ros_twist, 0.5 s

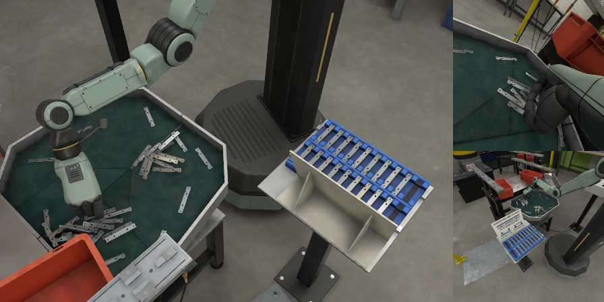R 684 308 38, 1 3 -100, 12 99 3, 0, tips 22 51 128, 25 67 130, 8 53 79, -14 50 71. Base. Camera 620 923 1010, -26 -52 -81, -89 45 -1

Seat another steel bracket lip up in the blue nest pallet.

twist: {linear: {x: -0.131, y: -0.055, z: 0.012}, angular: {x: -0.05, y: 0.01, z: -0.33}}
gripper: {position: 0.004}
thumb: {thumb_x: 0.000, thumb_y: -0.023, thumb_z: 0.001}
index: {index_x: -0.002, index_y: 0.015, index_z: 0.001}
middle: {middle_x: 0.000, middle_y: -0.005, middle_z: 0.015}
ring: {ring_x: 0.000, ring_y: -0.004, ring_z: 0.015}
cmd_vel: {linear: {x: 0.000, y: 0.000}, angular: {z: 0.000}}
